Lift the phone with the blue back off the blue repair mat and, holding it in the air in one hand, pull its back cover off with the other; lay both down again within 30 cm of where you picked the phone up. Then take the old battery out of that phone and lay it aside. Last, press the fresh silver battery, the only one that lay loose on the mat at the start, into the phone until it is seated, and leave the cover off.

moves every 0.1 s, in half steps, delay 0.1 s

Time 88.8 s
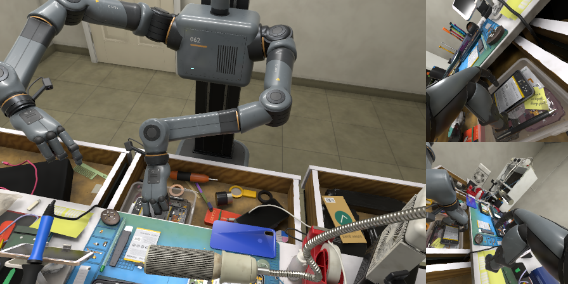C542 R422626367527594478573466441043t517506620i527587621m506544575r487540566e396576475 L473676369521598498506500600042t517493618i527414620m506456575r487460567e552621423

L500506500
L501506502
L500506500
L500508500
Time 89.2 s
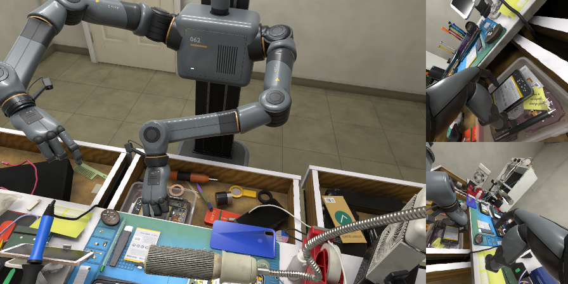C542 R422625367527594478573466441043t517506620i527587621m506544575r487540566e396576475 L473677369521598498507501600041t517493618i527415620m506456575r487460567e552622424

L500500500
hold
Li500498499
hold
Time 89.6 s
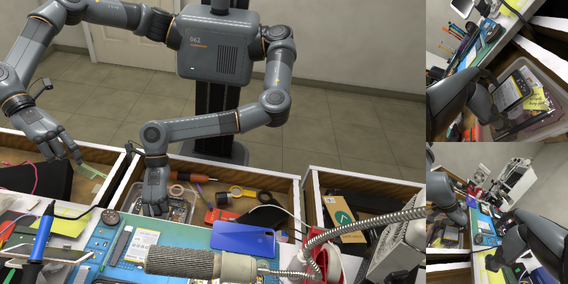C542 R422626367527594478573466441043t517506620i527587621m506544575r487540566e396576475 L473677369521598498506501600041t517493618i527415619m506456575r487460567e552622424

Li500497499
Li500497500
hold
Li500498501
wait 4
L500502500
L501504502
L501506502i500499500
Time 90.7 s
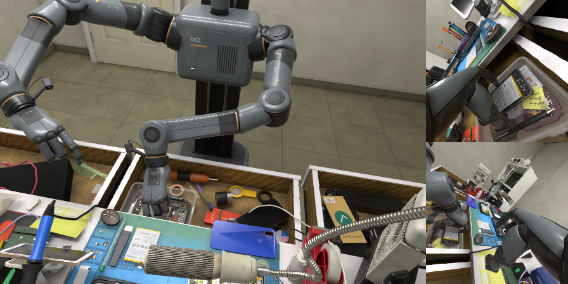C542 R422625367527594478573466441043t517506620i527587621m506544575r487540566e396576475 L473677369521598498506501600042t517493618i527413620m506456575r487460567e552622424

L501506502
L501506502
L500506500
L500506500
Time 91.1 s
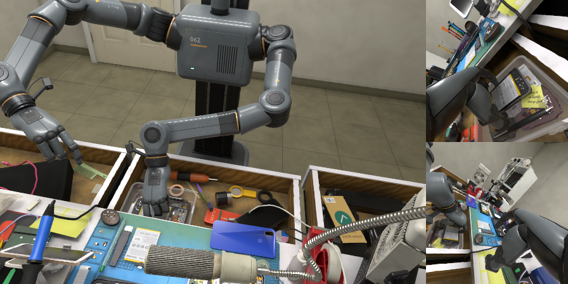C542 R422625367527594478573466441043t517506620i527587621m506544575r487540566e396576475 L473678370521598498507501600042t517493618i527414620m506456575r487460567e552622424

L500500500i500499500
hold
hold
hold
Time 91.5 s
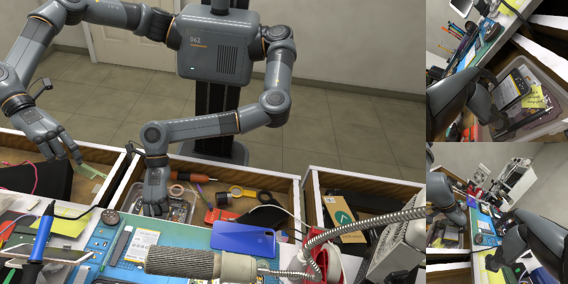C542 R422625367527594478573466441043t517506620i527587621m506544575r487540566e396576475 L473677370521598498506501600042t517493618i527414620m506456575r487460567e552622424

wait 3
L501502502
L501502504
L502502506
L501502507i500501500
L501502507
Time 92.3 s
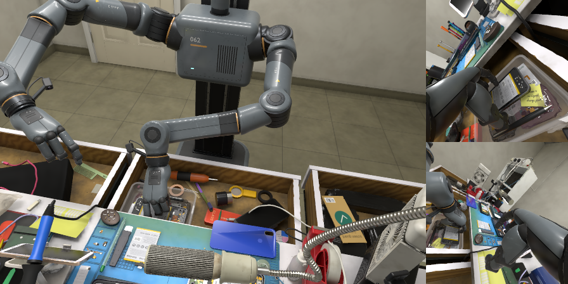C542 R422626367527594478573466441043t517506620i527587621m506544575r487540566e396576475 L473678370521598498506501600042t517493618i527413620m506456575r487460567e552622424

L501500507
hold
hold
L501500504
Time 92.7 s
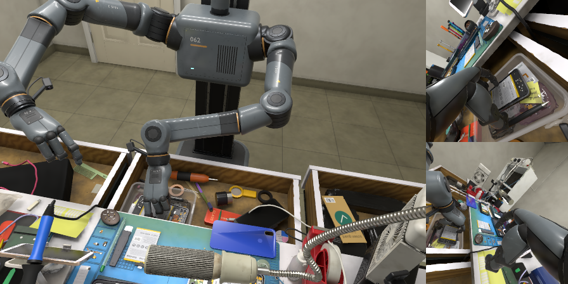C542 R422626367527594478573466441043t517506620i527587621m506544575r487540566e396576475 L473678372521598498506500600042t517493618i527414620m506456575r487460567e553623424

L502500509
L501500510
L501498510t500497497i500503496
L501494504t500496499i500503500
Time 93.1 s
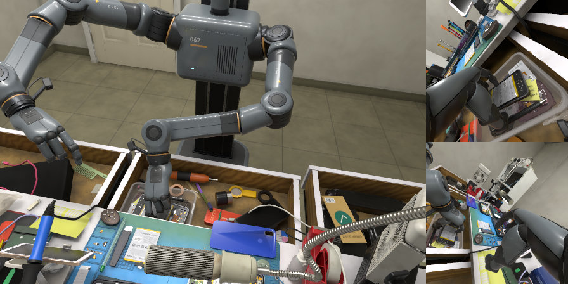C542 R422626367527594478573466441043t517506620i527587621m506544575r487540566e396576475 L474678373521598498506500600042t517493618i527414620m506456575r487460567e554623424

L502488499t500490499i499509499m500500498r500500498
L500484494t500498498i500502499m500500501r500501500
L499484493t500493499i499508497m500500499r500500498
Lt501488498i499512496m500500497r500500497
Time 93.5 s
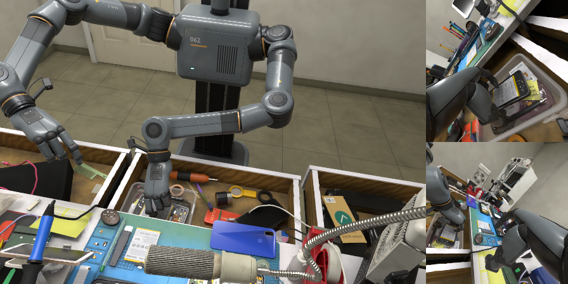C542 R422626367527594478573466441043t517506620i527587621m506544575r487540566e396576475 L474675373521598498506500600032t517487616i527421617m506456574r487460566e554622423

L499498498t500503497i500497497m500500501r500500501
Lt500503500i500497500m500500501r500500501
Lt500498499i500501499m500500499r500500499
Lt500504499i501496499m500500501r500500501
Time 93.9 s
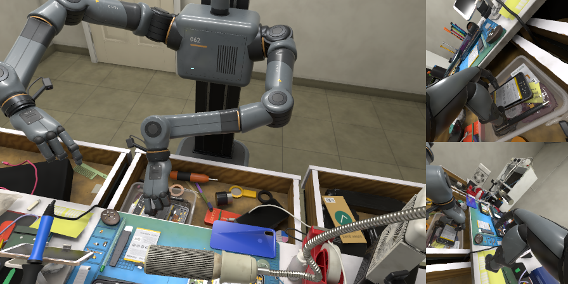C542 R422626367527594478573466441043t517506620i527587621m506544575r487540566e396576475 L473675372521598498506500600029t517485614i527422615m506456574r487460566e553622423

L500502497500502497500t500505498
L501504492499506493500
L499504490498510491500
L501504492498510491500
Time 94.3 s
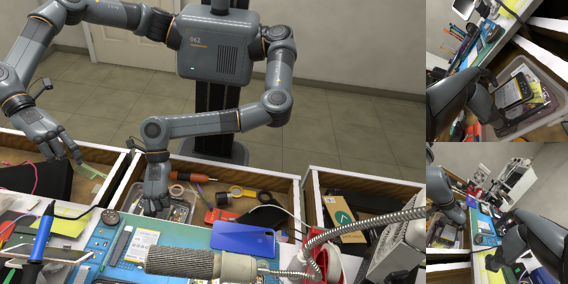C542 R422626367527594478573466441043t517506620i527587621m506544575r487540566e396576475 L474675371524597497510500600034t517489613i527419614m506456575r487460567e552621423

L501504492496508493500
L500504494498506494500
L500502497
hold
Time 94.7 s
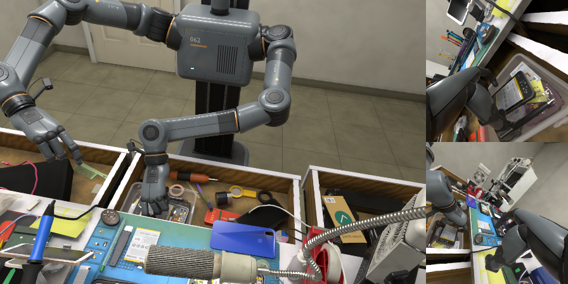C542 R422626367527594478573466441043t517506620i527587621m506544575r487540566e396576475 L474676370529596494515501599035t517489612i527419614m506456575r487460567e551621423

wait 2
L502502499
L502506499
L500508500
L500508500
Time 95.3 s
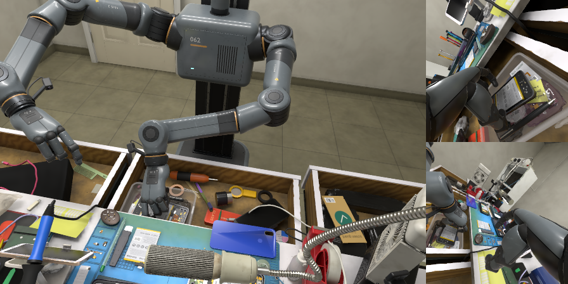C542 R422626367527594478573466441043t517506620i527587621m506544575r487540566e396576475 L474677369529596494515501599035t517489612i527419614m506456575r487460567e551621424

L500506500
L500506500
L500508500
L500510500
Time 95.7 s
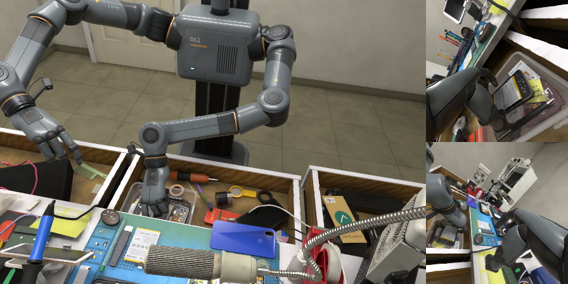C542 R422625367527594478573466441043t517506620i527587621m506544575r487540566e396576475 L474678369529596494515502599035t517489612i527419614m506456575r487460567e551622424

L500500500i500499501
hold
hold
hold
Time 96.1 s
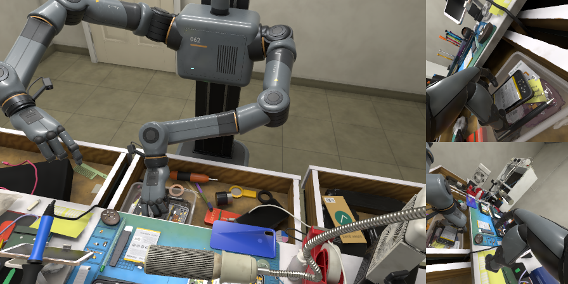C542 R422626367527594478573466441043t517506620i527587621m506544575r487540566e396576475 L474678369529596494515502599035t517489612i527418614m506456575r487460567e551622424

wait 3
L501498504t500502503i500497503
L502496506t500503504i500496504
L507496505504500499500t500503505i500496505
L510496505510500499500
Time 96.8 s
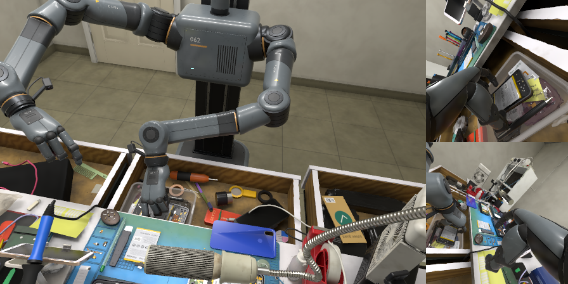C542 R422626367527594478573466440043t517506620i527587621m506544575r487540566e396576475 L474678370529596495515501599039t517492616i527415618m506456575r487460567e552622424

L510498505510500499500t500501502i500500501
L510498505510500499500
hold
hold
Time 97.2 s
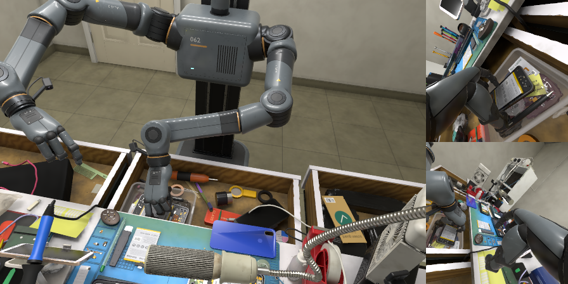C542 R422626367527594478573466441043t517506620i527587621m506544575r487540566e396576475 L476677371529596502515494599041t517493618i527414620m506456575r487460567e553621423

hold
hold
L502504499
L502506499500498500500
L500506500
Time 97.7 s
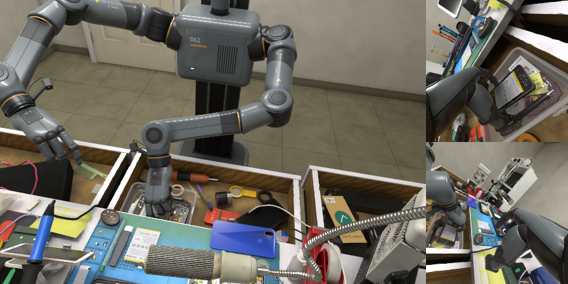C542 R422626367527594478573466441043t517506620i527587621m506544575r487540566e396576475 L476678371529596502514494599041t517493618i527414619m506456575r487460567e553622423

L499506498
L500500500
hold
hold
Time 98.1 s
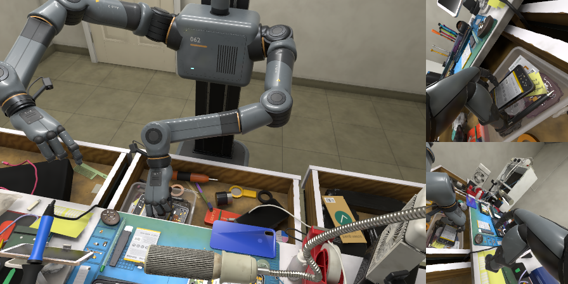C542 R422625367527594478573466441043t517506620i527587621m506544575r487540566e396576475 L476678371529596502514494599041t517493618i527414619m506456575r487460567e553622424

hold
hold
Li500499501
hold
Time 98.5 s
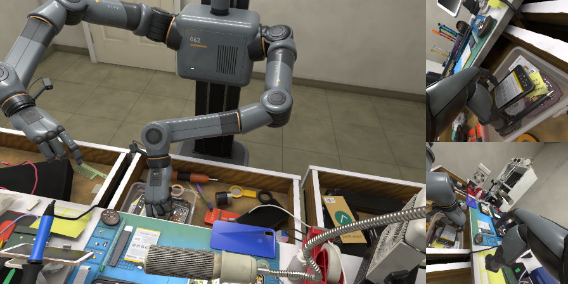C542 R422626367527594478573466441043t517506620i527587621m506544575r487540566e396576475 L476678371529596502514494599041t517493618i527414620m506456575r487460567e553622424

L500500497
L499500496
L499502496
L500504497i500500499
